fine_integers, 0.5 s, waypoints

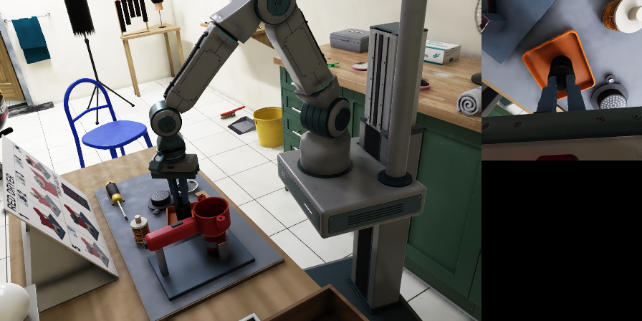R 501 82 93, 0 -1 -100, 91 -41 0, 13. Base. Camera 514 949 647, -18 -86 -48, -96 25 -9
50079,8208,9264,26303,17080,-22,1264,0,0,0

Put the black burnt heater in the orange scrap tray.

50054,8223,9232,26303,17076,-19,2964,5,1,1
